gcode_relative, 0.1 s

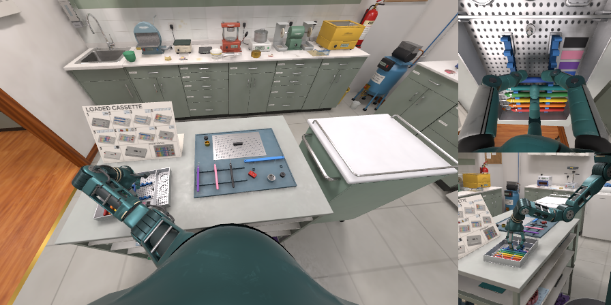R 394 451 35, -3 9 -100, -96 28 5, 25, tips 0 -23 153, 19 11 152, -15 9 153. Base. Camera 106 3 693, 63 2 -78, 3 -100 0

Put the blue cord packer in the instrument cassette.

G91 G1 X0.2 Y-0.4 Z-0.1 A0.0 B0.0 C0.0 S28.5
